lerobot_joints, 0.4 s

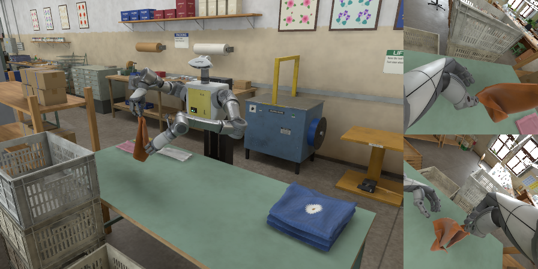R joints 100 32 -67 90 68 -86 71, 709 60 1173, 1 0 -100, 99 14 1, 0, tips 17 40 135, 25 55 136, 4 52 135, -11 51 131. L joints 56 55 -39 92 92 -59 64, 740 185 1021, -21 -81 -55, -94 1 34, 36, tips 14 -25 134, 24 -77 135, 7 -77 136, -11 -77 131. Torso joints 682. Base. Camera 1666 1351 1600, -71 -62 -33, -65 76 -1
{"right_j1.pos": 99.9, "right_j2.pos": 32.0, "right_j3.pos": -67.1, "right_j4.pos": 90.1, "right_j5.pos": 68.0, "right_j6.pos": -85.9, "right_j7.pos": 71.2, "right_grip.pos": 0, "right_thumb_x.pos": 16.7, "right_thumb_y.pos": 39.9, "right_thumb_z.pos": 134.7, "right_index_x.pos": 24.7, "right_index_y.pos": 55.3, "right_index_z.pos": 136.1, "right_middle_x.pos": 3.5, "right_middle_y.pos": 52.4, "right_middle_z.pos": 135.3, "right_ring_x.pos": -11.2, "right_ring_y.pos": 50.7, "right_ring_z.pos": 131.3, "left_j1.pos": 56.0, "left_j2.pos": 55.5, "left_j3.pos": -38.6, "left_j4.pos": 91.5, "left_j5.pos": 92.5, "left_j6.pos": -58.6, "left_j7.pos": 64.3, "left_grip.pos": 34, "left_thumb_x.pos": 14.4, "left_thumb_y.pos": -24.9, "left_thumb_z.pos": 133.9, "left_index_x.pos": 24.5, "left_index_y.pos": -76.6, "left_index_z.pos": 135.4, "left_middle_x.pos": 6.6, "left_middle_y.pos": -76.8, "left_middle_z.pos": 135.5, "left_ring_x.pos": -11.1, "left_ring_y.pos": -77.1, "left_ring_z.pos": 131.4, "t1.pos": 681.8, "forward.pos": 0.0, "left.pos": 0.0, "turn_left.pos": 0.0}

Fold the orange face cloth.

{"right_j1.pos": 99.8, "right_j2.pos": 32.0, "right_j3.pos": -67.1, "right_j4.pos": 90.1, "right_j5.pos": 68.0, "right_j6.pos": -85.9, "right_j7.pos": 71.2, "right_grip.pos": 0, "right_thumb_x.pos": 20.7, "right_thumb_y.pos": 72.5, "right_thumb_z.pos": 119.3, "right_index_x.pos": 19.8, "right_index_y.pos": 34.7, "right_index_z.pos": 126.6, "right_middle_x.pos": 5.2, "right_middle_y.pos": 42.5, "right_middle_z.pos": 129.9, "right_ring_x.pos": -11.2, "right_ring_y.pos": 51.1, "right_ring_z.pos": 131.8, "left_j1.pos": 55.0, "left_j2.pos": 55.0, "left_j3.pos": -39.3, "left_j4.pos": 93.2, "left_j5.pos": 90.8, "left_j6.pos": -57.0, "left_j7.pos": 66.8, "left_grip.pos": 35, "left_thumb_x.pos": 13.8, "left_thumb_y.pos": -24.7, "left_thumb_z.pos": 133.9, "left_index_x.pos": 24.4, "left_index_y.pos": -76.6, "left_index_z.pos": 135.4, "left_middle_x.pos": 6.6, "left_middle_y.pos": -76.9, "left_middle_z.pos": 135.5, "left_ring_x.pos": -11.1, "left_ring_y.pos": -77.2, "left_ring_z.pos": 131.3, "t1.pos": 682.0, "forward.pos": 0.1, "left.pos": -0.2, "turn_left.pos": 0.0}
